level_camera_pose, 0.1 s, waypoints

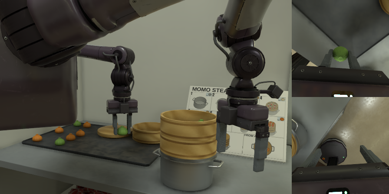R 211 217 574, 0 100 0, 38 0 -93, 110. L -87 282 988, 0 100 0, 95 0 30, 40. Base. Camera 400, 0 15 99, 100 -1 0
R553554393500600500538500407110 L478570497500600500595500530040 B500500500

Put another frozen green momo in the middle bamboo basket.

L484564493500600500595500531031
